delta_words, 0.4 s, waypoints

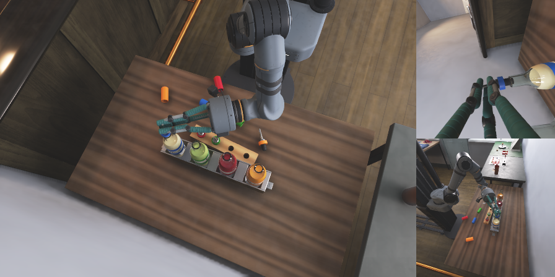R -187 717 264, -98 0 -18, -10 85 52, 12. Camera 984, -8 95 30, 100 8 0

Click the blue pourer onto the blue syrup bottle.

R down 21 tipright 1 close 12
